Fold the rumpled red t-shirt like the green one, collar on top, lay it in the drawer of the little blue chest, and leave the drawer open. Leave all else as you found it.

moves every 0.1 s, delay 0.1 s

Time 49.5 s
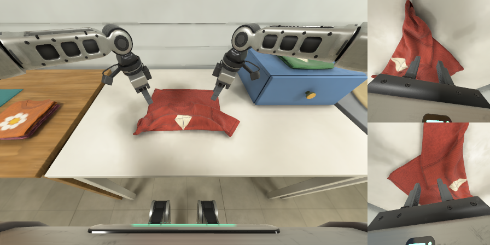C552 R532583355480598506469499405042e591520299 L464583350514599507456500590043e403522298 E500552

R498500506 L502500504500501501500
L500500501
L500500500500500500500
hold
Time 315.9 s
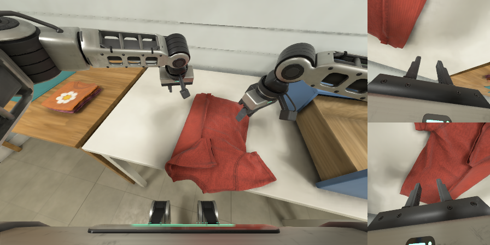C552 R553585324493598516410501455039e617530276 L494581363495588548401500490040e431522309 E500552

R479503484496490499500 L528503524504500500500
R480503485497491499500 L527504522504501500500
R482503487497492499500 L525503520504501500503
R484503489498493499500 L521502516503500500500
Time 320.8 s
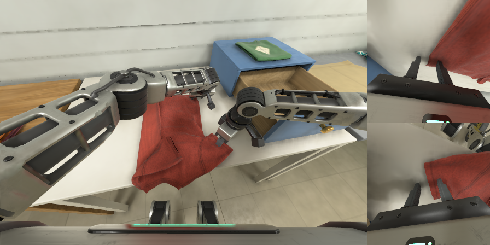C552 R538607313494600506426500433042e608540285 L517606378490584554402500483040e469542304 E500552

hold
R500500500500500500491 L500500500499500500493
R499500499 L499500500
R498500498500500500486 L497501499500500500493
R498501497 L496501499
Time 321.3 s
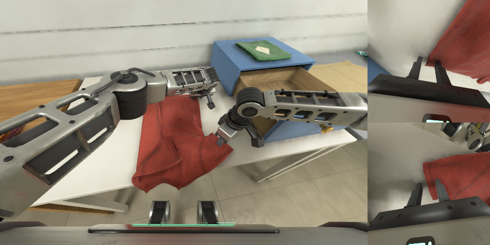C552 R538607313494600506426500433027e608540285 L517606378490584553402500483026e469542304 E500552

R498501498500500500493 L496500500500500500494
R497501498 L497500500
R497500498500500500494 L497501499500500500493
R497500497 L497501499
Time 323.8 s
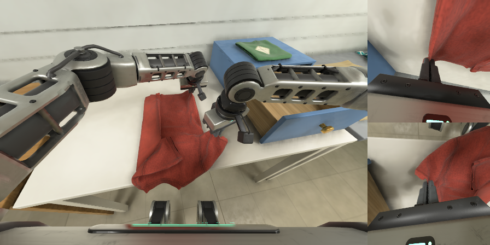C552 R527588310501599511409505458002e600534294 L509594377499586551401506488003e452533309 E500552

R476485498502512499500 L485489499499503498500
R472487498502512498500 L484490499499503498500e477491500
R470489497501512499500 L483491499499502497500
R469492496501513499500 L481494498498502497500
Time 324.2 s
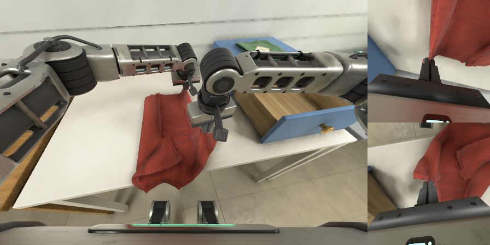C552 R516581309505599513403508475002e587531302 L502589377504586550401509492003e442530310 E500552

R469495497502513499500e461492513 L480496498498503497500
R467498497502512499500e460493511 L480498498499503497500
R467501497502512499500e461498508 L480500498499503497500
R468503497502513499500 L481502498499503497500
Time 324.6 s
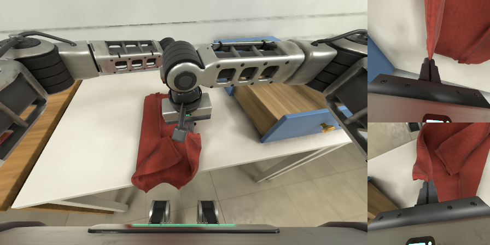C552 R502579307509599514401510494002e571527308 L493586376510587548401514496003e431528309 E500552

R469507497501513499500e462496504 L481506498498502498500
R471510497501512499500e465493501 L482508498498502498500
R473511497502512499500e465496499 L483510498499503497500
R475514497502512499500 L484512498499503497500
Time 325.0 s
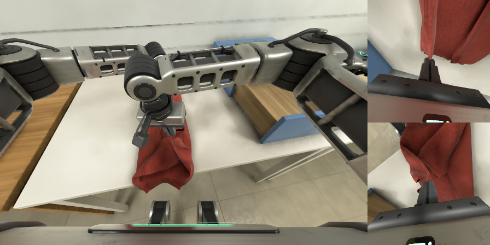C552 R489583306514598513402513514002e554527309 L485590375515588545401517499003e422530307 E500552

R477516498501511499500 L486512499499502498500
R481517499501510499500 L489512499499502498500
R484518499502510499500 L490513499499502498500
R486519498502510499500 L491513499499502498500
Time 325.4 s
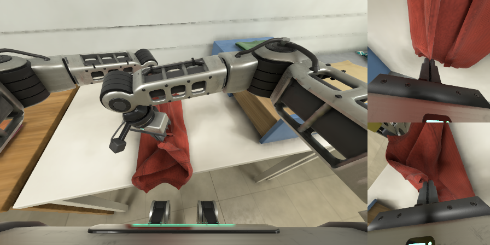C552 R480590305519597513406514530002e542530308 L480595375520588544402521503003e416534304 E500552

R489519499501509499500 L492513499499502498500
R492518500501508500500 L495512500499502498500
R494518500501508500500 L496512500499502498500
R495517500501507499500 L498511500
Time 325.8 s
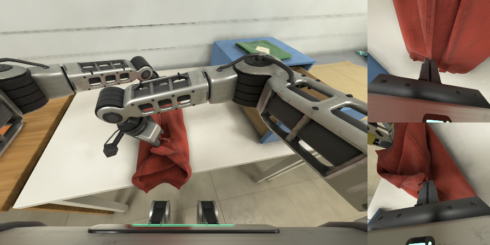C552 R475598305522597512411515543002e535535306 L477601374524588541403524505003e413537303 E500552

R496514500501506499500 L498510500500501499500
R499509500
R500503500
L500500500
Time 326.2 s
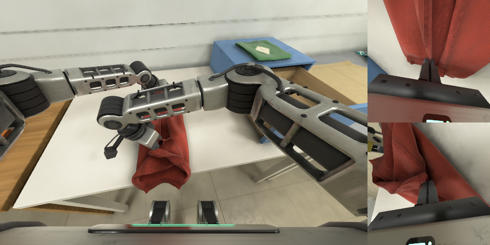C552 R474603305524597511414515549002e532538305 L476604374525588541403525506003e413539302 E500552

Le501497501
hold
hold
hold
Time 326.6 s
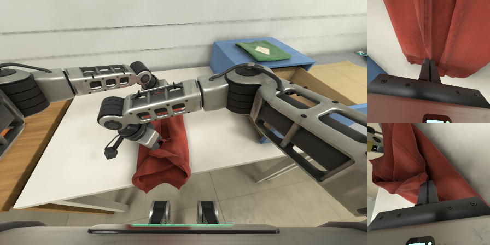C552 R474604305523597511414515549002e532538305 L476604374525588541403525506003e413539302 E500552

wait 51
R499499498499500499500 L499500500499500499500
R499499497498498498500 L497500499500501498500
R499498496498497498500 L496501499500501498500
R499498496498497497500 L496501499500501498510
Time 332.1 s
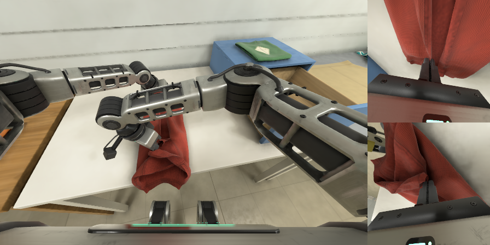C552 R474603304525596510414517548002e531538304 L475604374526587541404526506003e412539302 E500552

R498498496497496496500 L496500500500500499507
R498498496497495496500 L496500500500499501508
R498498495497496497500 L496500500500499503500
R499498496497496497510 L496499499500499503507
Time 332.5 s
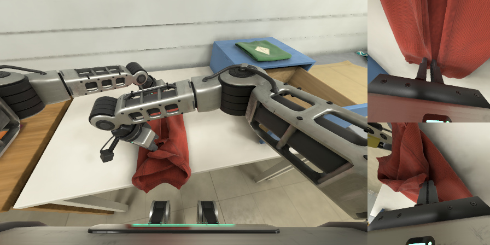C552 R473602303529595508412523541002e528538303 L474605374527587541404527506015e411539301 E500552

R498499497498497500506 L496499499500499503500
R497501497500499504510 L496498500500499503500
R496502498500499506500 L497494500500499503500
R496502498500499506514 L497489499500499503505
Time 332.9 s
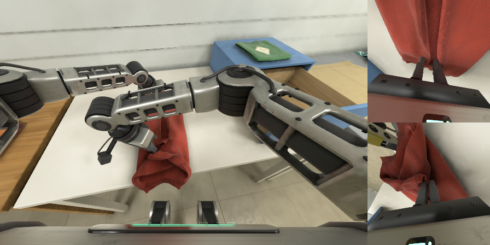C552 R472602301528596507410524537008e528538303 L472604374523588541403523505022e411538301 E500552

R496502498500499505500 L496485498499499503500
R497501497501499505500e504499502 L495482499499498503503
R496501496 L495482499500498503500
R496501495501500502500 L494483498500499503500
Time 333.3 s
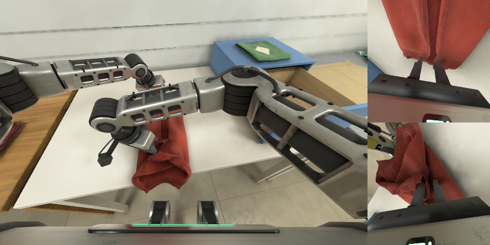C552 R470603300520598508408516536022e530539304 L470598373518590541402518503030e410535301 E500552

R495501493500500502500 L489484496499501503500
R496501492500500502500 L483485493499503503500
R495501492 L478487490499504504500e483487491
R495501492501500501500 L474487488498504504503
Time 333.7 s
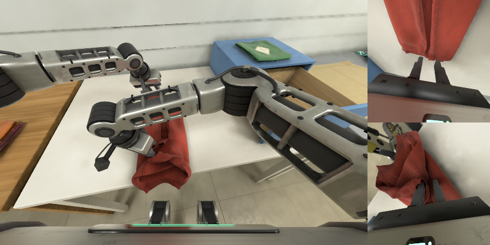C552 R468603297517598508408513536022e530539304 L465591371514590540401514504030e406531300 E500552

R496500494501499502500 L471487487498504504500
R498498495500499502504e499496500 L470487487498504504500
R500492497500498502500 L470487487498504504500
R501484500501496502500 L470488487498504504500
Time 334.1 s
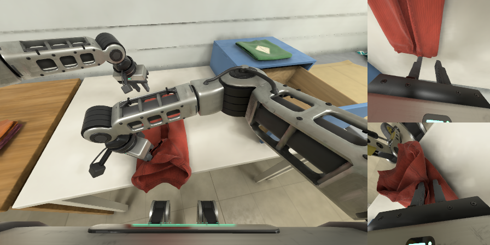C552 R467603294515598509407511535026e529539303 L453585366511592537401508510033e398525294 E500552

R502477501501495502500 L472489488499504504500
R503473500501495502504 L474490489499503504503
R503475500500495502500 L478492491499502503500
R502480501500496502500 L484494493499502502500
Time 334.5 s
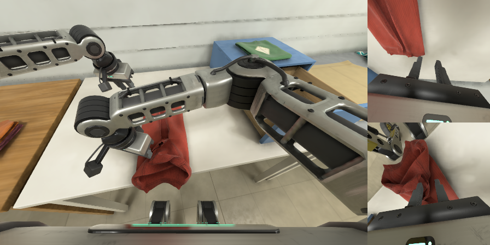C552 R468594294511599512404507529030e532534305 L441580361507593535401502515036e390523287 E500552

R501489500 L491497496
R500496500500499500500 L497499498499501501500
hold
hold
